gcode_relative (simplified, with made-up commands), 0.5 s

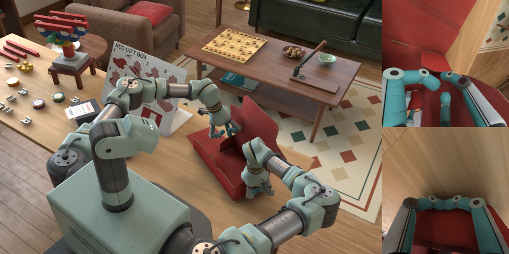R 542 -91 751, 14 -2 -99, -56 82 -10, 4, tips 0 -7 131, 5 2 132, -15 9 133. L 676 112 825, 27 -32 -91, 83 56 5, 12, tips 0 -3 145, 17 -9 109, -16 -9 109. Base. Camera -249 -412 1806, 59 46 -67, 61 -79 0

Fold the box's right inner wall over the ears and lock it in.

T1 G91 G1 X0.0 Y0.0 Z0.0 A0.0 B0.0 C0.0 S6.8
T2 G91 G1 X-5.0 Y2.5 Z-4.6 A0.0 B0.0 C0.0 S10.9
T2 M100 (thumb) 0.0 3.9 1.6
